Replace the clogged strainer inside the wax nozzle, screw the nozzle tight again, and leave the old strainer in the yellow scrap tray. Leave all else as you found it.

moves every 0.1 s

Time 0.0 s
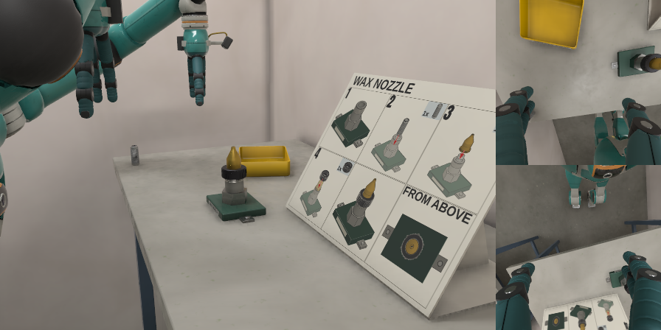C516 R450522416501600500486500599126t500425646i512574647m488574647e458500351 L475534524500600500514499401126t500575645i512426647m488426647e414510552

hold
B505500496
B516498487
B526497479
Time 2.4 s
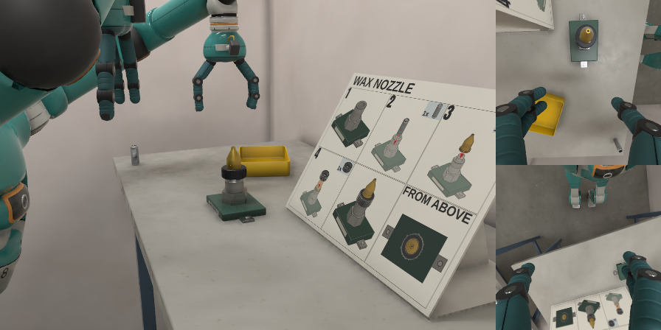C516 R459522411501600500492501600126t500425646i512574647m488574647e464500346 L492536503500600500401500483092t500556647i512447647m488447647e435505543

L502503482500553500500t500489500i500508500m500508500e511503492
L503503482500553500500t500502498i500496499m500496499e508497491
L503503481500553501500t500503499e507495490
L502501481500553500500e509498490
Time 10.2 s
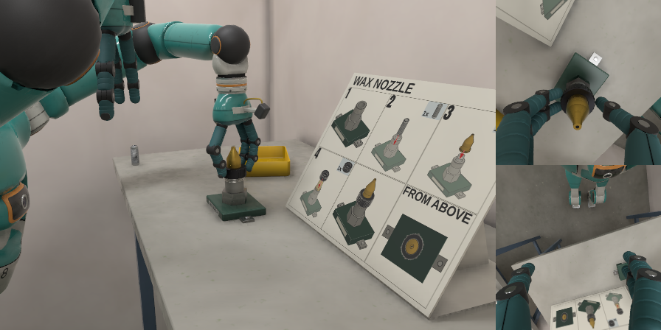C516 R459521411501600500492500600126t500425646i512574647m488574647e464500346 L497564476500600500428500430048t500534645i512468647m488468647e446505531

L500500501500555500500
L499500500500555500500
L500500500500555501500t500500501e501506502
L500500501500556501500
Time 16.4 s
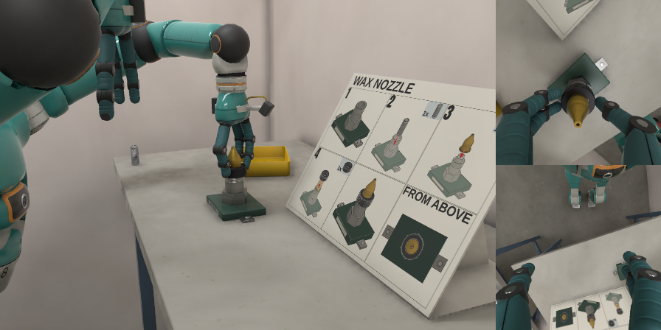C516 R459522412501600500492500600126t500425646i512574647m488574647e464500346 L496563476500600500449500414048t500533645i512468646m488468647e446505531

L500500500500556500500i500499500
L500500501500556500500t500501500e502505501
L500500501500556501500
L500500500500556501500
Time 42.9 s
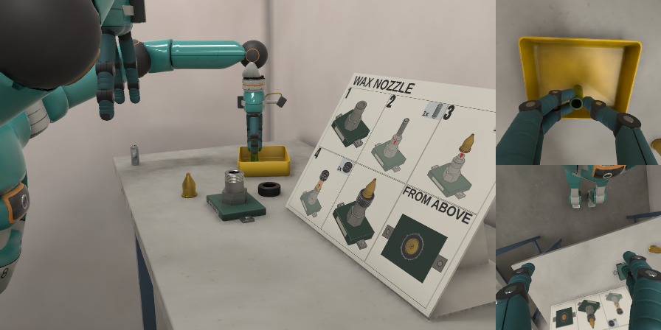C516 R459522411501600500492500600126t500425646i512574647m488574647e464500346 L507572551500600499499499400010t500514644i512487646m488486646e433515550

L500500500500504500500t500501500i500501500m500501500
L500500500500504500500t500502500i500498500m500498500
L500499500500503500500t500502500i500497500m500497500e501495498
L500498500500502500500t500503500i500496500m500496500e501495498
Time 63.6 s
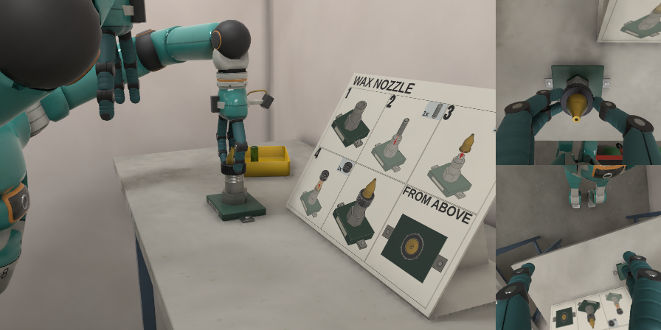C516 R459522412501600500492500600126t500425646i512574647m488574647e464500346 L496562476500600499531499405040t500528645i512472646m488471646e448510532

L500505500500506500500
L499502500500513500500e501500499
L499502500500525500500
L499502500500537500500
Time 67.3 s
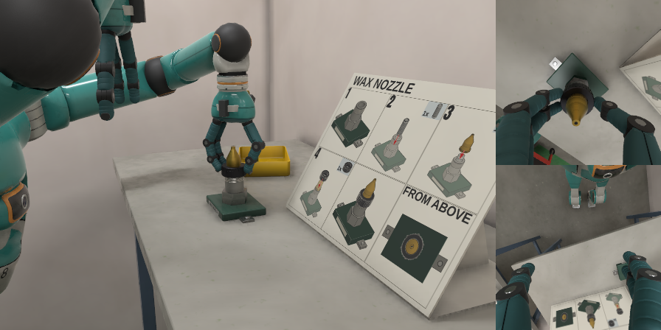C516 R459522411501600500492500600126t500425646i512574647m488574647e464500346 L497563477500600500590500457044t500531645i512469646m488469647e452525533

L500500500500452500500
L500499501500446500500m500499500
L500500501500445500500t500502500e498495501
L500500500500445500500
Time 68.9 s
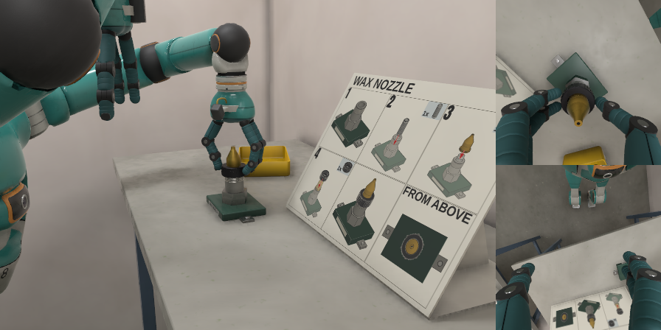C516 R459522411501600500492500600126t500425646i512574647m488574647e464500346 L496563477500600500404500528049t500534645i512468646m488467647e449516533

L500500500501444500500
L500500500501444500500
L500501499500445500500e498493499
L500500499500445500500
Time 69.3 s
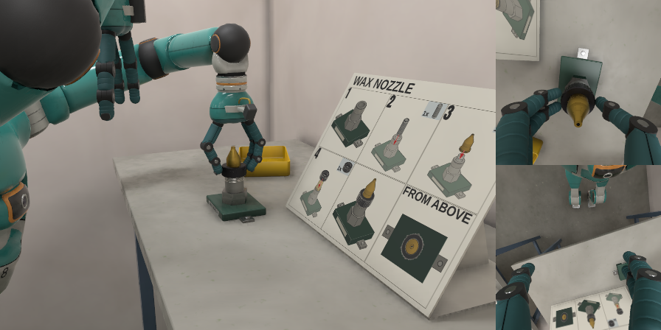C516 R459522412501600500492500600126t500425646i512574647m488574647e464500346 L496563476500600500415500447049t500534645i512468646m488467647e449513533

L500500500500449500500
L500500500500469500500
L500500500500489500500
hold
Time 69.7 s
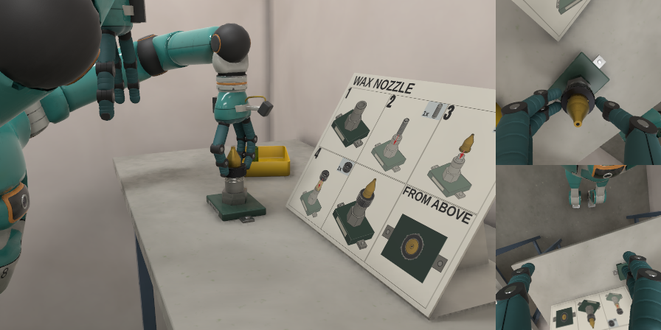C516 R459521412501600500492500600126t500425646i512574647m488574647e464500346 L496563476500600500451499413049t500534645i512468646m488467647e448512533

hold
L500500500500503500500t500496500i500504500m500504500
L500500500500506500500t500495500i500505500m500505500
L500500500500514500500m500505500
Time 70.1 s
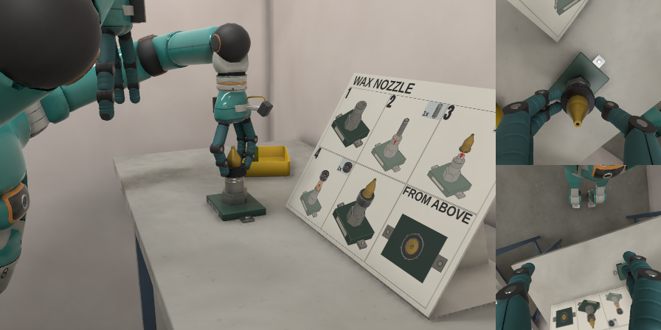C516 R459522411501600500492500600126t500425646i512574647m488574647e464500346 L496563476500600500447499415044t500531645i512470646m488470647e448513533

L500500500500525500500t500501500i500505500m500505500
L500500500500539500500t500491498i500506499m500506499e500502501
L500501500500550500500t500481494i500513496m500513496
L500500500500555500500t500472490i500519494m500519494
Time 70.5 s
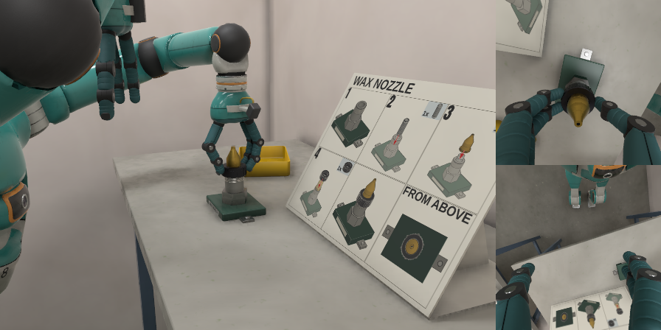C516 R459521412501600500491500600126t500425646i512574647m488574647e464500346 L496563477500600500410500456041t500530645i512472646m488472647e449514533

L500500500500555500500t500474491e501505501
L500500500499555500500
L500500500499556500500t500476492i500518495
L500500500500556500500e501504500
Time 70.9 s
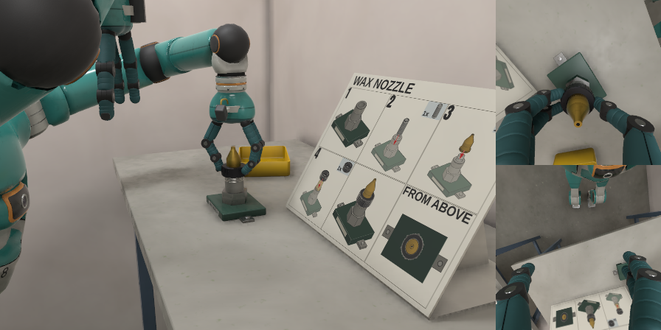C516 R459522412501600500492500600126t500425646i512574647m488574647e464500346 L496563477500600499407500538040t500529645i512472646m488472646e449517534

L501500500500555500500t500477492m500518495
L501500500500555500500i500517495m500517495
L501500500500556500500e502504499
L501500500500556500500
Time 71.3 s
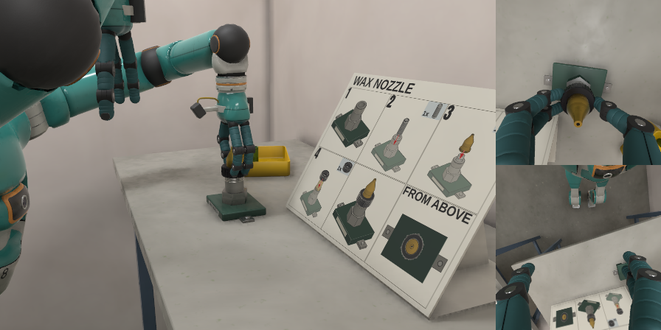C516 R459521412501600500492500600126t500425646i512574647m488574647e464500346 L496564477500600500467500594040t500529645i512472646m488472646e450519533

L501500500500555500500
L501500500500555500500e502504499
L501500500500556500500
L501500500500556500500
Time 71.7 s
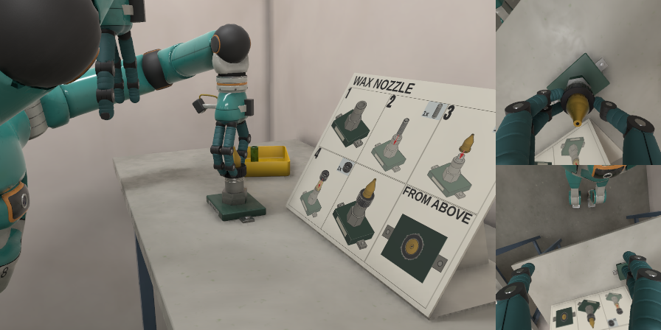C516 R459521412501600500491500600126t500425646i512574647m488574647e464499346 L497564477500600500549500587040t500529645i512472646m488472646e451521533

L501500500500555500500e501502499
L500500499500555500500
L500500499500556500500
L500500499500556500500
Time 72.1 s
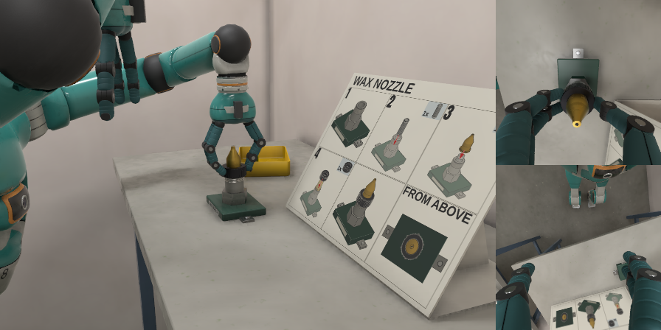C516 R459522411501600500492500600126t500425646i512574647m488574647e464500346 L497564477500600500598500521040t500529645i512472646m488472646e452523533

L500500500500555500500e502502498
L500500500500555500500
L500500499500552500500
L500500500500532500500
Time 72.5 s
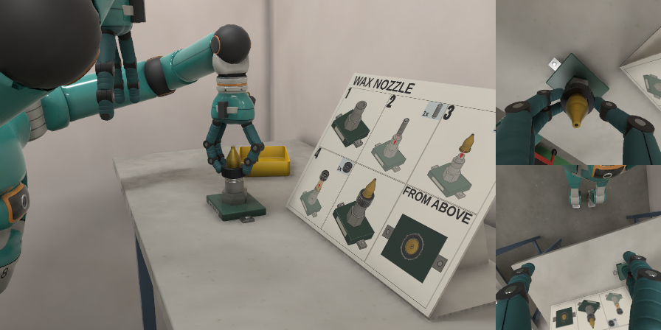C516 R459522412501600500492500600126t500425646i512574647m488574647e464500346 L497564476500600500582500443040t500529645i512472646m488472646e452525533

L501500500500511500500
hold
hold
L500499500500498500500t500483495i500514497m500514497
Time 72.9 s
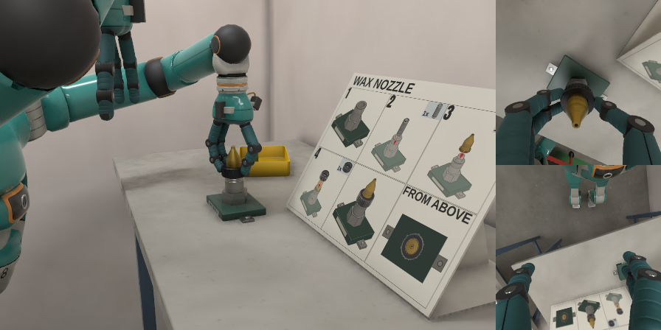C516 R459521411501600500492500600126t500425646i512574647m488574647e464500346 L497564476500600500576500435040t500529645i512472646m488472646e452525533

L500499500500495500500t500494499i500505499m500505499
L501500500500489500500t500501500i500499500m500499500
L501500500500482500500t500502500i500498500m500498500e500497501
L500500500500466500500t500503500i500497500m500497500
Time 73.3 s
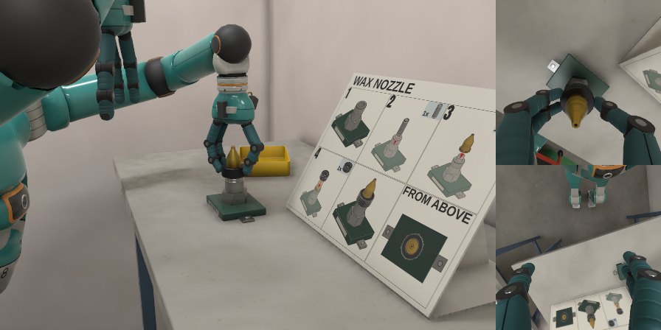C516 R459521412501600500492500600126t500425646i512574647m488574647e464500346 L497564476500600500585500448044t500531645i512470646m488470647e452525533

L500500500500451500500e498494500
L500500501500445500500
L500499501500444500500
L500500500500444500500
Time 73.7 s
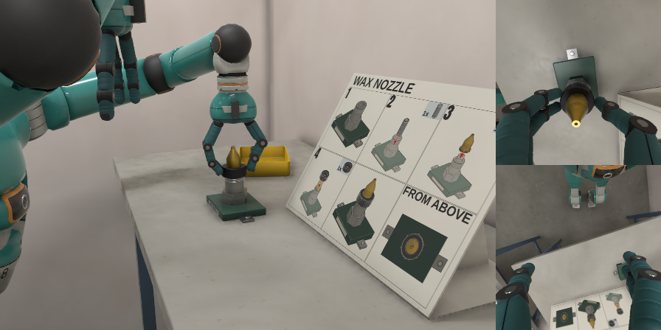C516 R459522411501600500492500600126t500425646i512574647m488574647e464500346 L497563477500600500597500525047t500532645i512468646m488468647e452523533

L500501500500443500500t500501500e497494502
L499500501501443500500i500499500m500499500
L499499501501444500500
L500500500500444500500t500501500
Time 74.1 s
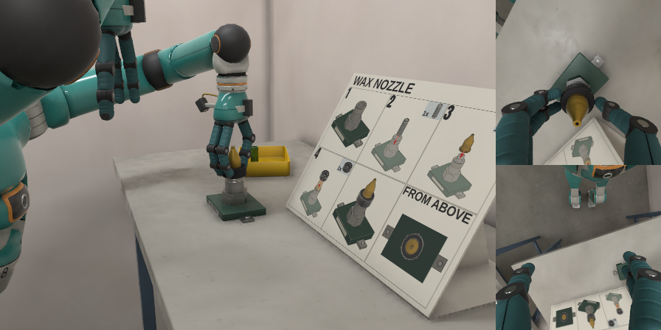C516 R459521412501600500492500600126t500425646i512574647m488574647e464500346 L497563477500600500544500590048t500533645i512467646m488467647e451521533

L500500500500444500500e498493500
L499500500500444500500
L499500500500444500500
L500500500500444500500
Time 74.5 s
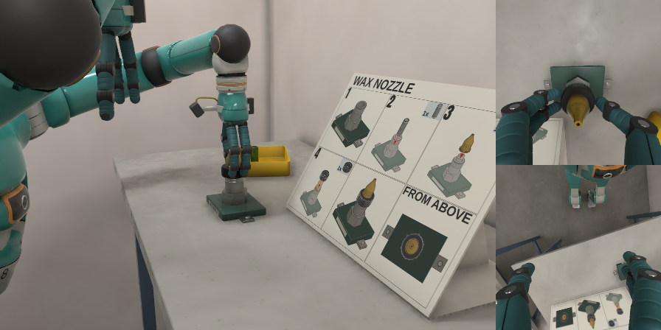C516 R459522411501600500492500600126t500425646i512574647m488574647e464500346 L496564477500600500461500592049t500534645i512467646m488467647e450519533

L500500500500443500500e498493500
L500500500500443500500
L499500499500444500500
L500500499501444500500
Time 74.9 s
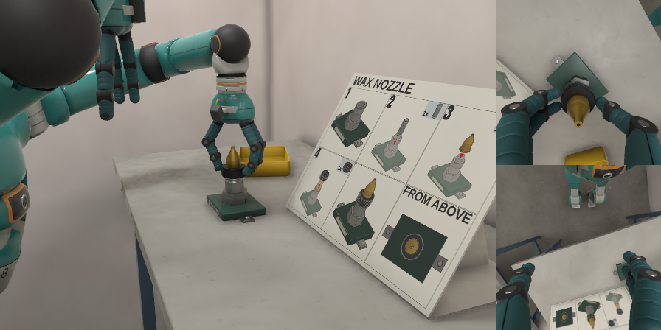C516 R459522412501600500491500600126t500425646i512574647m488574647e464500346 L496564477500600500405500530049t500534645i512467646m488467647e449517533

L500500500501444500500e498492499
L500500500500444499500
L500500500500444499500
L500500499500444500500
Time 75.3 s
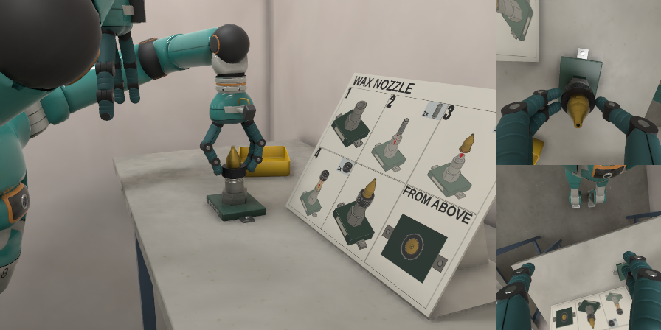C516 R459521411501600500492500600126t500425646i512574647m488574647e464500346 L496564477500600500415500448049t500534645i512467646m488467647e449514533

L500500499500447500500e499493498
L500500500500467500500
L500500500500489500500
hold
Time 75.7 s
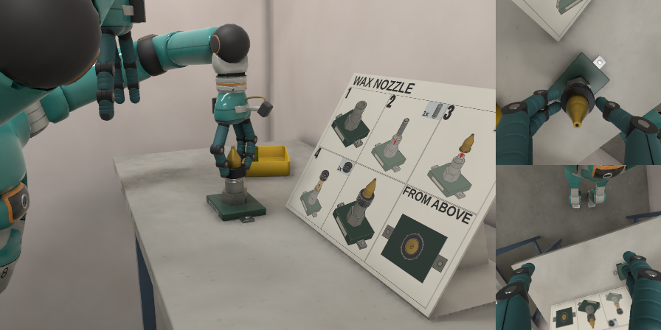C516 R459522411501600500492500600126t500425646i512574647m488574647e464500346 L496564476500600500451500413049t500534645i512467646m488467647e448512533

hold
L500500500500502500500t500497500i500504500m500504500
L500500500500506500500t500496500i500505500m500505500
L500500500500514500500m500505500
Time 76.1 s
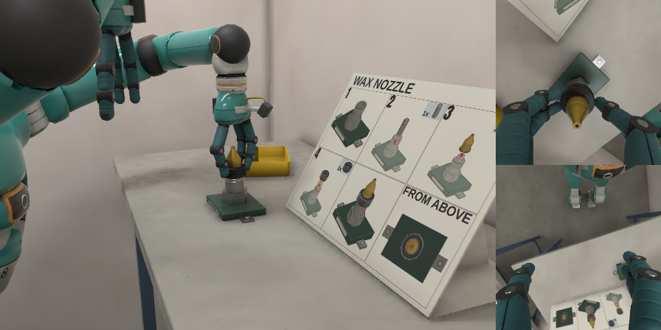C516 R459522411501600500492500600126t500425646i512574647m488574647e464500346 L496564476500600500448500415045t500532645i512470646m488469647e449513533

L500500500500525500500t500496500i500505500m500505500
L500500500500539500500t500495499i500504499m500504499
L500500500500550500500t500485496i500511497m500511497e501503500
L500500500500554500500t500476492i500518495m500518495
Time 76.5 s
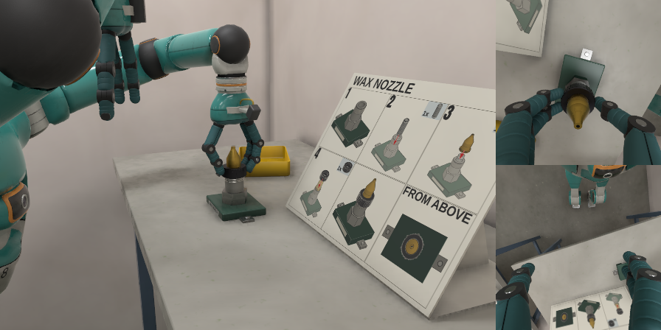C516 R459522412501600500492500600126t500425646i512574647m488574647e464500346 L496564476500600500410500455042t500530645i512472646m488472647e449514533

L500499501500555500500t500474491i500519494m500519494
L500499501500556500500t500474491i500520494m500520494e501505501
L500499501500556501500
L501499501500555501500t500475492i500519495
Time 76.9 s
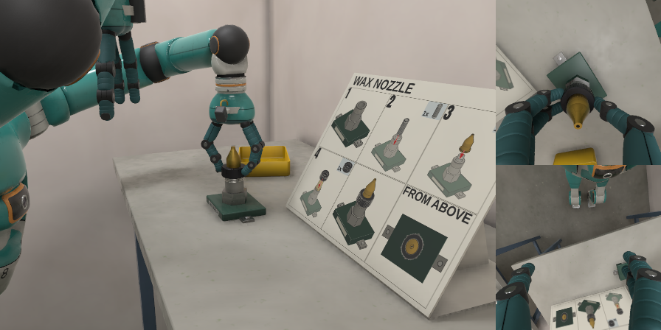C516 R459522411501600500492500600126t500425646i512574647m488574647e464500346 L496564477500600500407500538040t500529645i512472646m488472646e450517533

L501499501499555500500t500476492m500519495e502503499
L501499500499556500500
L501500500500556500500t500477492i500518495m500518495
L501500500500555500500e501504500
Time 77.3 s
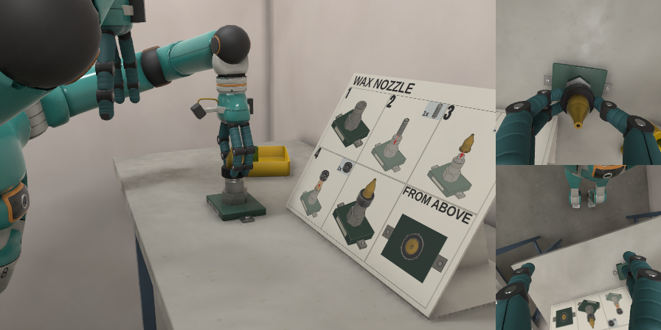C516 R459521412501600500491500600126t500425646i512574647m488574647e464500346 L496564477500600500467500594040t500529645i512472646m488472646e450519533

L501499500500555500500t500478493i500517495m500517495
L501499500500556500500
L501499500500556500500e501504500
L501500500500555500500
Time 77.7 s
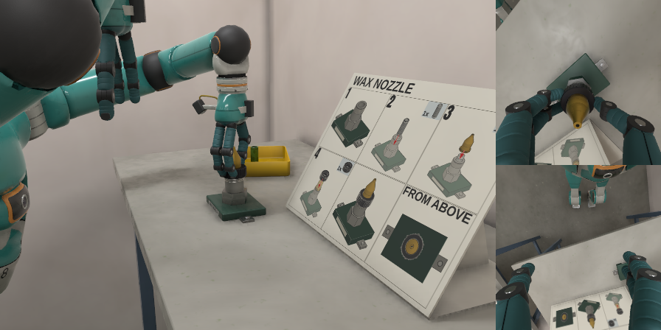C516 R459521412501600500492500600126t500425646i512574647m488574647e464500346 L496564477500600500549500587040t500529645i512472646m488472646e451521533

L501500500500555500500
L501499500500556500500e501502499
L501499499500556500500
L501499499500555500500
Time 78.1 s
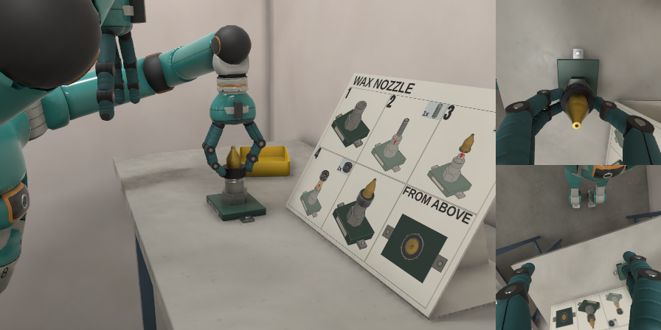C516 R459522412501600500492500600126t500425646i512574647m488574647e464500346 L497564477500600500598500521040t500529645i512472646m488472646e452523533

L500499499500555500500e501502499
L500499499499556500500
L500499500499552500500
L500499500500532500500
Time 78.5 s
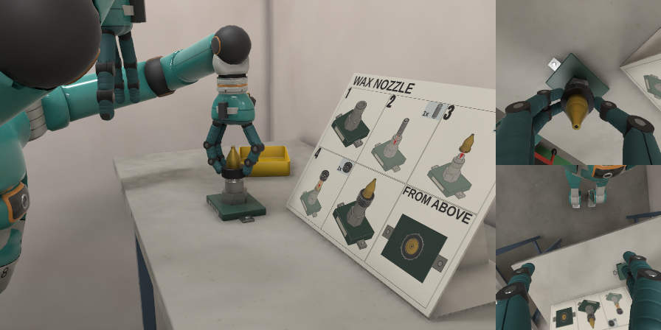C516 R459521412501600500492500600126t500425646i512574647m488574647e464500346 L497564477500600499582500443040t500529645i512472646m488472646e452525533

hold
L500499500500502500500
hold
hold
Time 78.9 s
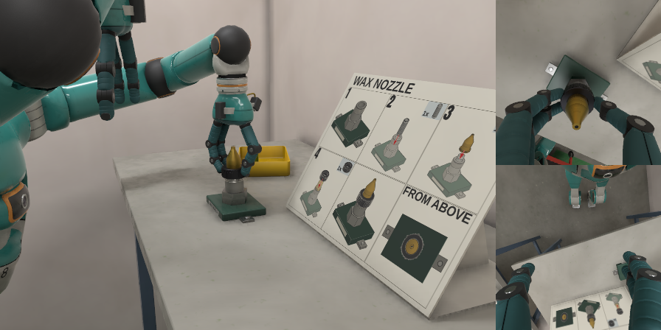C516 R459522411501600500492500600126t500425646i512574647m488574647e464500346 L497564477500600500576500435040t500529645i512472646m488472646e452526533

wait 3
L500498500
hold
hold
L500498500500498500500t500489497i500509498m500509498
L500498500500495500500t500501500i500501500m500501500
L500498500500489500500t500502500i500498500m500499500
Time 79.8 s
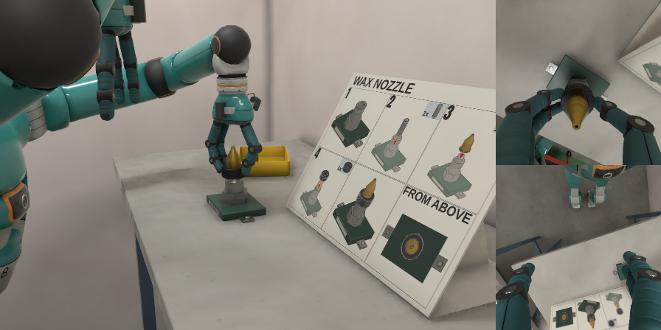C516 R459522412501600500492500600126t500425646i512574647m488574647e464500346 L497564477500600500578500438041t500530645i512471647m488471647e452525533

L500499500500482500500t500502500i500497500m500497500
Re500500501 L500500500500466500500t500502500i500497500m500497500e499494500
L500501500501451500500
L500500501501445500500
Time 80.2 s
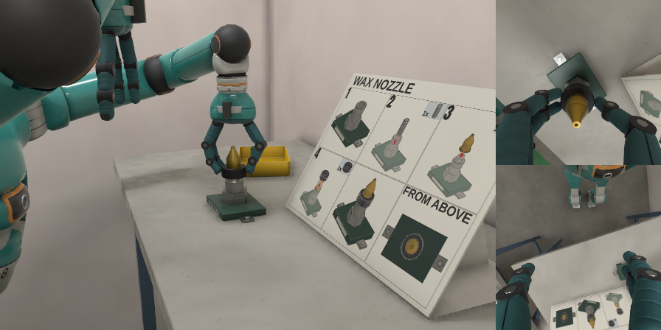C516 R459522411501600500492501600126t500425646i512574647m488574647e464500346 L497564477500600500599500483047t500532645i512468647m488468647e452524533

L500500501500444500500t500501500i500499500e498495501
L500500501500444500500t500501500
L500500500500444500500
L500500500500444500500e498495501
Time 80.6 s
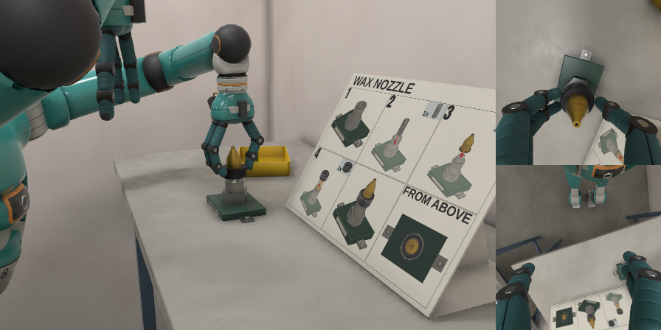C516 R459522411501600500492500600126t500425646i512574647m488574647e464500346 L497564477500600500577500563048t500533645i512468647m488468647e451522533

L499500500500444500500
L499500500500444500500
L500501500500444500500e499496500
L500500500500443500500
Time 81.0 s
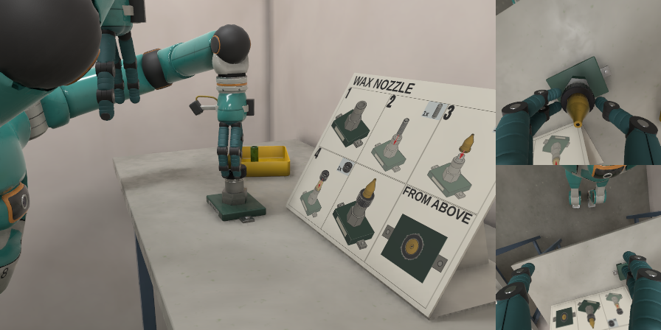C516 R459522412501600500492500600126t500425646i512574647m488574647e464500346 L497564477500600500503500600049t500533645i512468647m488468647e450520533

L499499500500443500500
L499500500500444500500e498493500
L500500500500444500500
L500500500500444500500
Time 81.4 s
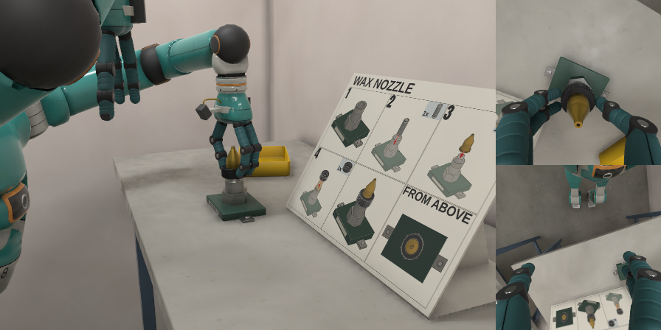C516 R459522411501600500492500600126t500425646i512574647m488574647e464500346 L496564477500600500426500567049t500533645i512468647m488468647e450518533

L500500500500444500500e498494500
L500500500501444500500
L500500499501444500500
L500500499500444500500
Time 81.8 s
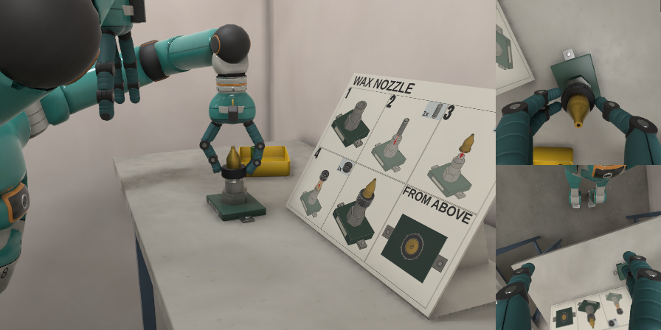C516 R459521411501600500492500600126t500425646i512574647m488574647e464500346 L496564477500600500401500488049t500533645i512468647m488468647e449515533

L500500500500443499500e497494501
L500500500500443499500
L500500499500448500500e498493499
L500500500500468500500
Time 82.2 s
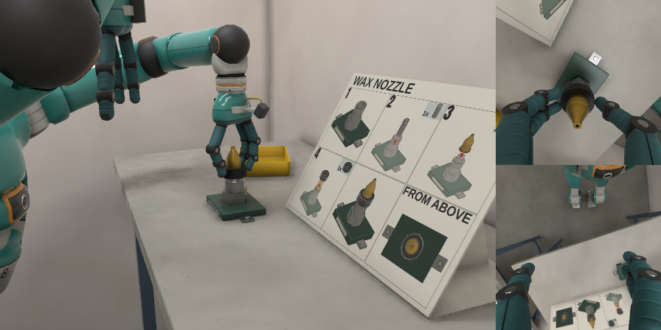C516 R459522411501600500492500600126t500425646i512574647m488574647e464500346 L496564476500600500443500418049t500533645i512468647m488468647e449513533

L500499500500489500500
L500500500
hold
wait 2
L500501500
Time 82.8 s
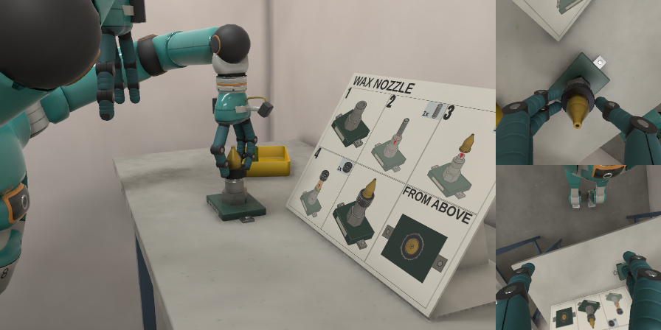C516 R459522411501600500492500600126t500425646i512574647m488574647e464500346 L496564476500600500451500413049t500533645i512468647m488468647e448512533

hold
L500501500
hold
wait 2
L500500500500502500500t500492500i500508500m500505500
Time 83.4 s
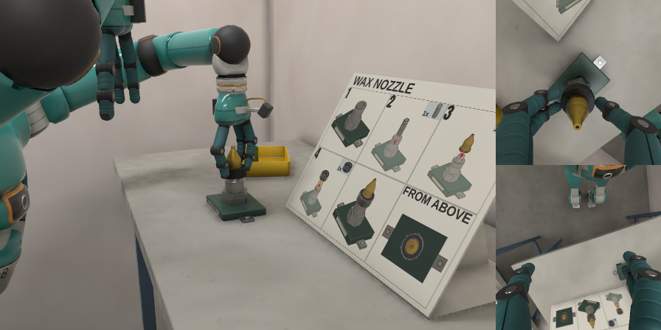C516 R459522412501600500492500600126t500425646i512574647m488574647e464500346 L496564476500600500451500413049t500533645i512468647m488468647e448513533

L500500500500505500500t500490500i500510500
L500500500500514500500t500494500i500505500m500505500
L500500500500524500500t500499500i500501500m500501500
L500501501500537500500t500490497i500509498m500508498
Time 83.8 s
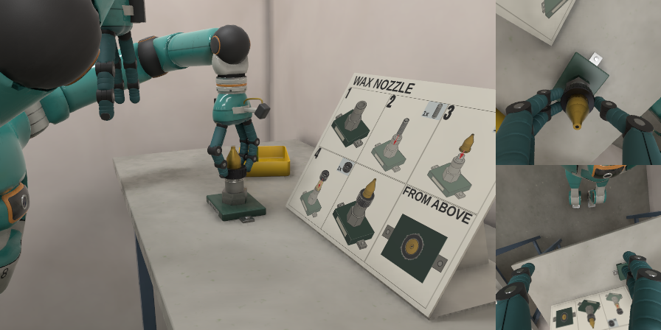C516 R459522411501600500492500600126t500425646i512574647m488574647e464500346 L496564476500600500433500425043t500530646i512471647m488470647e449514533

L500501501500547500500t500480493i500517495m500516495e500502501
L500500501500551500500t500473490i500521493m500520494
L500500501500552500500
L500500501500553500500t500473490i500521493m500520494
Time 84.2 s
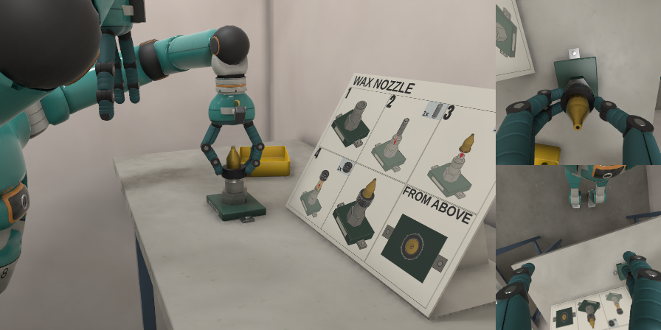C516 R459522411501600500492500600126t500425646i512574647m488574647e464500346 L496564476500600500400500491040t500529645i512472647m488472646e449516533

L500500501500553500500
L501500501500552501500e501503500
L501500500500552501500
L501500500500552500500
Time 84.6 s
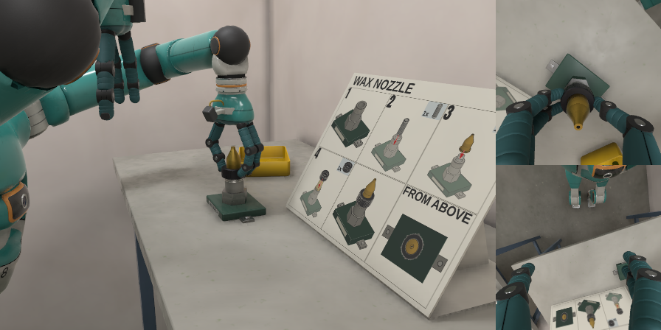C516 R459521411501600500492500600126t500425646i512574647m488574647e464500346 L496564477500600500424500565039t500529645i512472646m488472646e450518533

L501500501500552500500
L501500500500552500500e501501499
L501500500500552500500
L501500500500553500500
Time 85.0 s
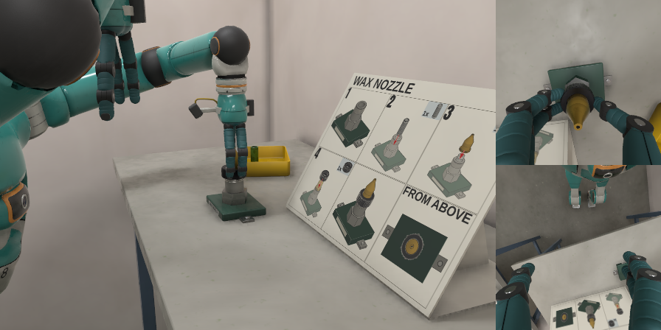C516 R459522411501600500492500600126t500425646i512574647m488574647e464500346 L496564477500600500493500600039t500529645i512472646m488472646e450520534

L501500500500553500500
L501500500500552501500
L501500500500550500500e501501499
L501500499500542500500
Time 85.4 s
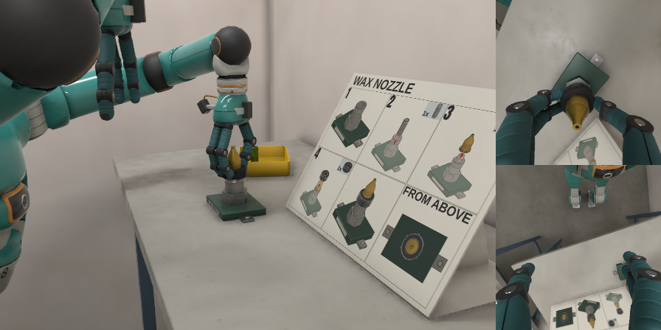C516 R459521411501600500492500600126t500425646i512574647m488574647e464500346 L497564477500600500566500575039t500529645i512472646m488472646e451522533

L501499499500533500500
L501500500500528500500
L500500500500527500500
L500499499500527500500
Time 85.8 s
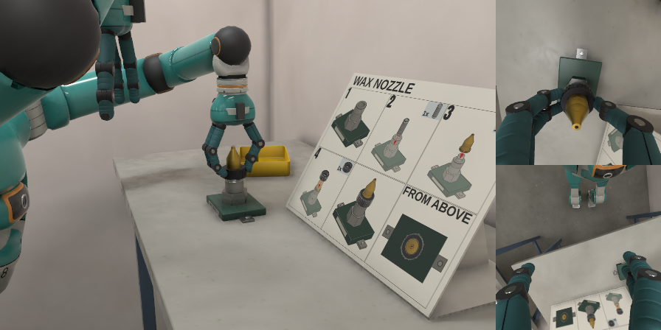C516 R459521411501600500492500600126t500425646i512574647m488574647e464500346 L497564477500600500593500538039t500528645i512472646m488472646e451523533

L500500499500528500500
L500500500500528500500e500498499
L500499500500527500500
L500500500500499500500
